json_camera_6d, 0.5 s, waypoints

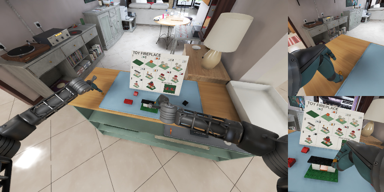R 80 51 649, -31 33 89, 43 -79 44, 1, tips 17 38 124, 15 64 124, 7 45 62, -10 43 56. L -353 -57 739, 30 32 90, 74 52 -43, 41, tips 15 -9 125, 15 -86 126, 7 -44 74, -10 -40 66. Base. Camera 617, 0 -63 -78
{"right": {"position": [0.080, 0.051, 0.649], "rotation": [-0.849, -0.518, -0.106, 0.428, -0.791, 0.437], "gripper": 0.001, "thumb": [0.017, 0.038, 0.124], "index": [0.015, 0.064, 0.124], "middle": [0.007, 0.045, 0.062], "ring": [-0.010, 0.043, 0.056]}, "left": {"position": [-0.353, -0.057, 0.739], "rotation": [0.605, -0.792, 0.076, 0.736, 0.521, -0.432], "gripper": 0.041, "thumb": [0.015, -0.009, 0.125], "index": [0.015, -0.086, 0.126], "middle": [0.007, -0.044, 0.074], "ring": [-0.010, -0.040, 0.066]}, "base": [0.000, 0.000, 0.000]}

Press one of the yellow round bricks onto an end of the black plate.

{"right": {"position": [0.082, 0.051, 0.653], "rotation": [-0.849, -0.518, -0.106, 0.429, -0.793, 0.433], "gripper": 0.001, "thumb": [0.019, 0.051, 0.120], "index": [0.017, 0.053, 0.122], "middle": [0.007, 0.044, 0.063], "ring": [-0.010, 0.043, 0.056]}, "left": {"position": [-0.353, -0.047, 0.751], "rotation": [0.611, -0.788, 0.073, 0.730, 0.526, -0.436], "gripper": 0.023, "thumb": [0.015, -0.019, 0.124], "index": [0.015, -0.074, 0.126], "middle": [0.007, -0.044, 0.075], "ring": [-0.010, -0.040, 0.067]}, "base": [-0.001, 0.000, 0.000]}
